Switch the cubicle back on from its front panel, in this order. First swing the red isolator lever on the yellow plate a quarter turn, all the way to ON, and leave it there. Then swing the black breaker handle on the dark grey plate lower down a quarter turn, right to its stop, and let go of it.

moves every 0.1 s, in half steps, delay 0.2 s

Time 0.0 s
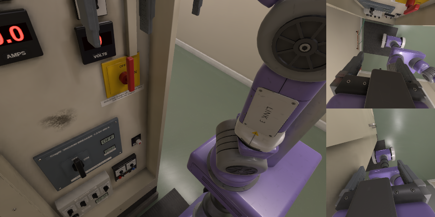C544 R525559422500600500577500563094e591527399 L486541335500600500577500563094e542518303

hold
R526502489501498498500
R563504471503496497500
R584506460509488493500
R584508455515478489500
R569510454517472483500
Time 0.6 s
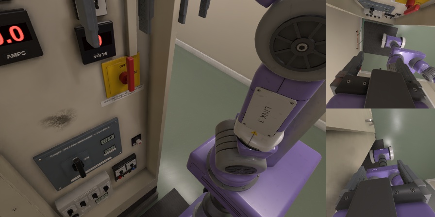C544 R533560418502600502576497565094e599524398 L485541336500600500577500563094e542518303

R554510454518472481500
R541510454520472482500
R533510455521472485500
R522510455521472485500
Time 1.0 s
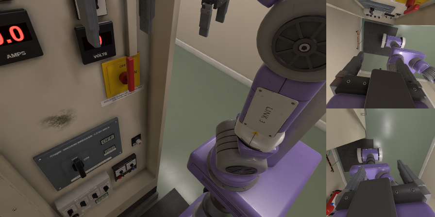C544 R547562408512598517560480577094e613519393 L485541335500600500577500563094e542518303

R508512456520472482500
R497512458520472482500
R487512461521472485500
R480510464520472486500
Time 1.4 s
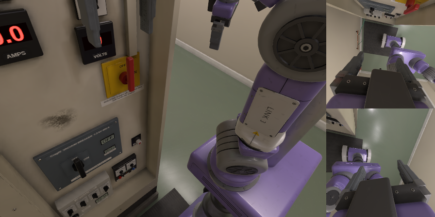C544 R551565398518592535539461583094e615518389 L486541335500600500577500563094e542518303

R472510466520472486500
R464510471523474485500
R458510475523474485500
R453510478522472487500
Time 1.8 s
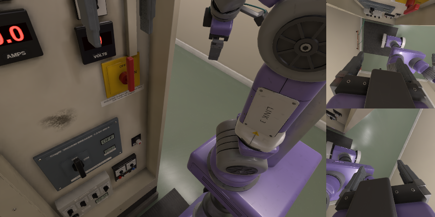C544 R546567391518583553516444582094e608518384 L486541335500600500577500563094e542518303

R450508481522472487500
R446506484522472487500
R441506486523472490500
R440508488523472490500
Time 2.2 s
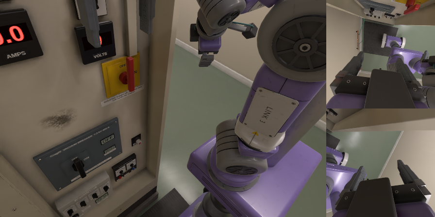C544 R536569386514570570493431572094e596520378 L486541335500600500577500563094e542518303

R440508490523472490500
R441508492523472490500
R442508495523472490500
R444510495524472488500
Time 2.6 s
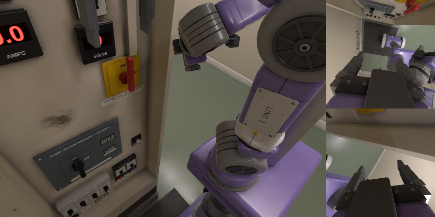C544 R523570384503556583473421555094e586524372 L486541335500600500577500563094e542518303

R445510498523472490500
R448510497525472490500
R452514496525472490500
R456518498523470490500
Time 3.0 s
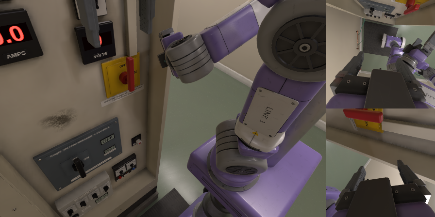C544 R510572383489541591457416533094e579528368 L485541335500600500577500563094e542518303

R457518500523470492500
R461522500524472492500
R464526499524472492500
R468532499523472490500
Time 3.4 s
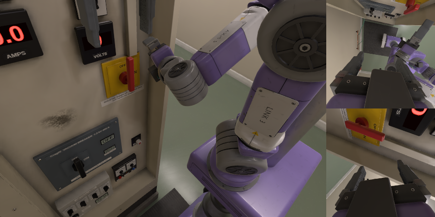C544 R501576383472526592446416507094e576531365 L486541335500600500577500563094e542518303

R471536497523472490500
R473542498524470492500
R474548501524470492500
R473554503522474493500
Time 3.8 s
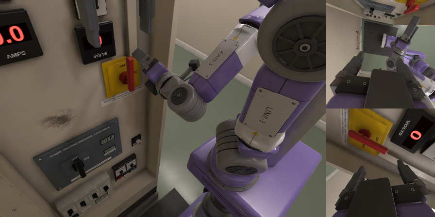C544 R494583382454512588442421480094e573533364 L486541335500600500577500563094e542518303

R473560503517478494500
R480548503513484494500
R490526503508492497500
R497510501503496499500
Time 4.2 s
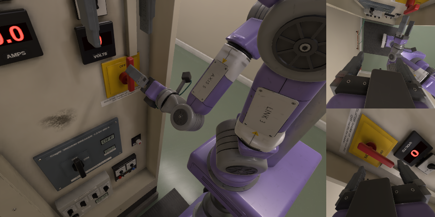C544 R488595383439501579444429458094e567538362 L485541335500600500577500563094e542518303

hold
hold
R496500505499500502500
R476504523492500510500
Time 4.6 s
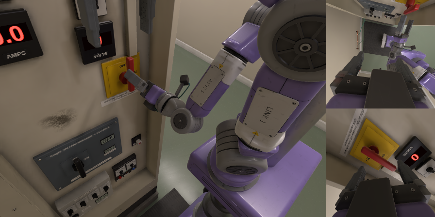C544 R487597383436500577444431454094e566539362 L486541335500600500577500563094e542518303

R458508542485500518500
R457506544481500523500
R470504533477500526500
R488502519476500529500
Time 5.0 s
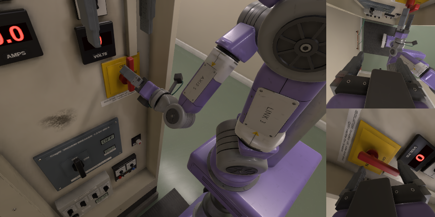C544 R481598389437500577451423460094e563541365 L486541335500600500577500563094e543518303

R501500509475500531500
R510498508475502531500
R511500511468500537500
R513502511463500546500
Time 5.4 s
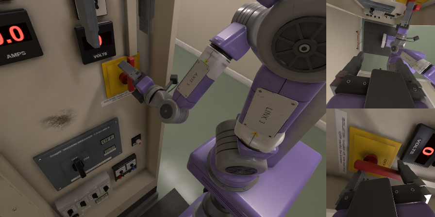C544 R479599393437500577465411472094e561543368 L485541335500600500577500563094e542518303

R515502512459500551500e498502527
R515504512459500551500
R515506512460502549500
R513506511460502547500
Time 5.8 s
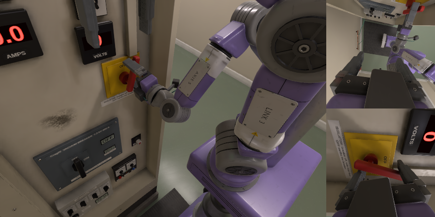C544 R480599394436500577485402488094e562543371 L485541335500600500577500563094e542518303

R513506511463500546500
R511508511464500544500
R512508509464502542500
R510510508465502540500
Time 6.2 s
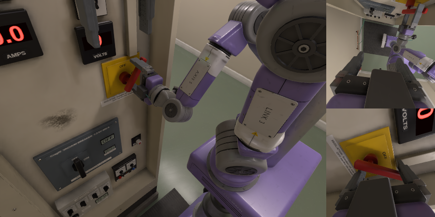C544 R482601395436500577511401509094e561543375 L485541335500600500577500563094e542518303

R510510508467500541500
R508510507467500541500
R508512507465502540500
R508512507465502540500
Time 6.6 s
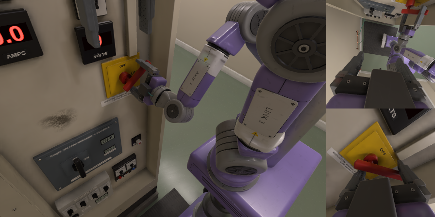C544 R483602396436500577530408525094e561544377 L485541335500600500577500563094e542518303

R506512507465500540500
R507512505467500541500
R505514504467500541500
R505512504466502538500
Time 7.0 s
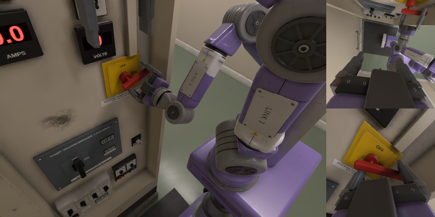C544 R484604397436500577552426543094e559546380 L485541335500600500577500563094e542518303

R503510503470502533500
R500504500483500521500
hold
hold
